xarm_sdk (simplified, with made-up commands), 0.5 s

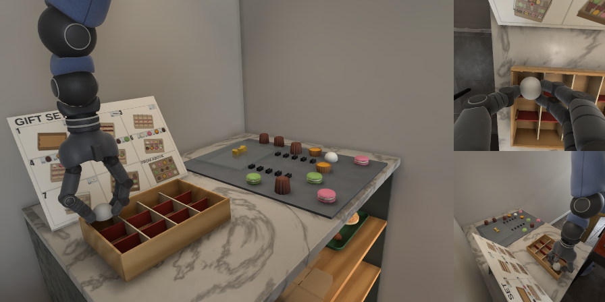R 478 -703 934, 1 0 -100, -83 -55 0, 30, tips 0 -26 176, 15 29 178, -15 22 177. Base. Camera 308 -107 1225, -18 -94 -30, -98 21 -6
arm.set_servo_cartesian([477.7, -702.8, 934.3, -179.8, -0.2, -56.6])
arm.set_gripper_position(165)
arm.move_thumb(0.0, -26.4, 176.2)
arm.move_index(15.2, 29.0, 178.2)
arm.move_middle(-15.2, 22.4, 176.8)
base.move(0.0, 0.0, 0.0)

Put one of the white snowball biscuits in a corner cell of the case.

arm.set_servo_cartesian([478.0, -701.8, 935.4, -179.8, -0.2, -56.6])
arm.set_gripper_position(202)
arm.move_thumb(0.0, -30.4, 176.5)
arm.move_index(15.2, 32.9, 178.3)
arm.move_middle(-15.2, 26.9, 177.0)
